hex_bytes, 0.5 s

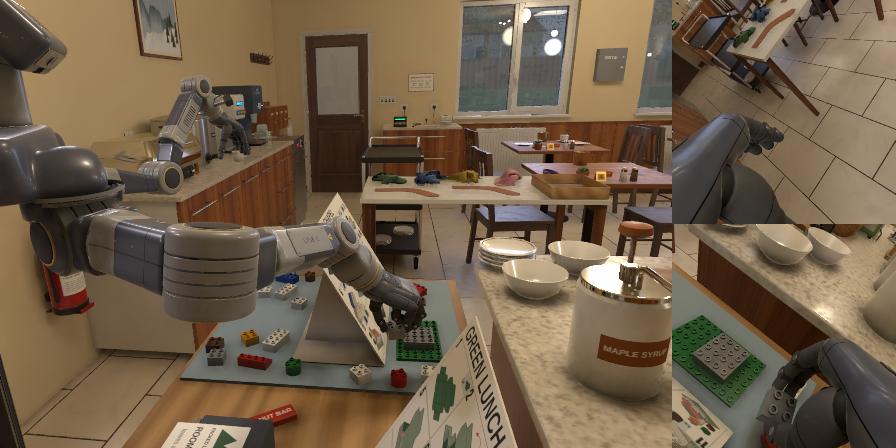R 99 430 761, 1 97 23, 99 -3 11, 26, tips 15 27 124, 23 68 125, 7 68 125, -10 42 56, -22 42 51. L -337 191 1471, 0 100 0, -55 0 -83, 96, tips 15 12 123, 21 -106 124, 4 -106 125, -13 -107 122, -28 -104 102. Base. Camera 548, -1 29 96, 100 3 0

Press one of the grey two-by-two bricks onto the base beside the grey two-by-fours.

C8BB469E47EB70CABAE2B8008008008008008008008008008008008008008008007FD7FC802800800800000800800800800800800800800800800800800800800800800800800
